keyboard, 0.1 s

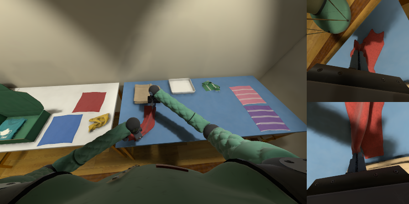R 8 790 566, 1 100 0, -100 1 -1, 3. L -124 789 276, 0 100 0, -58 0 82, 3. Base. Camera 1668, 0 79 61, 100 0 0

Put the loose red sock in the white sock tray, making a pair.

R> a9 f9 w4 x3 L> a9 f9 w4 x2
